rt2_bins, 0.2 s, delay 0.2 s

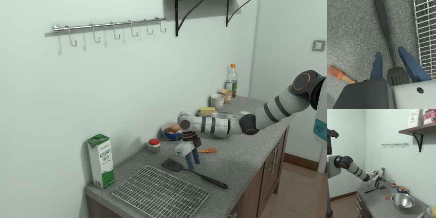R 412 -371 56, -22 22 -95, 70 71 0, 42. Camera 680 589 721, -12 -92 -38, -99 14 -3

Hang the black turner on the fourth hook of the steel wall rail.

0 117 143 124 128 128 128 143
